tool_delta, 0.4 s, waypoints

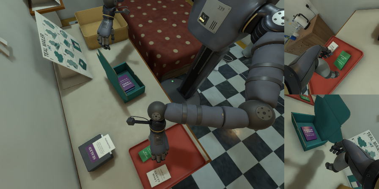R -178 547 644, 0 100 0, -35 0 -94, 44, tips 15 18 124, 21 76 125, 4 76 125, -13 77 121, -27 78 110. L 68 636 68, 0 100 1, -13 -1 99, 66, tips 15 -6 125, 21 -87 126, 4 -87 125, -12 -88 122, -28 -90 109. Camera 1513, 3 88 48, 100 -3 0

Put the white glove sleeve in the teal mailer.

R500500500500500500501t500500500m500500500r500500500l500500500 L492381518501500470501t500500500i500501500m500500500r500500500l500500501
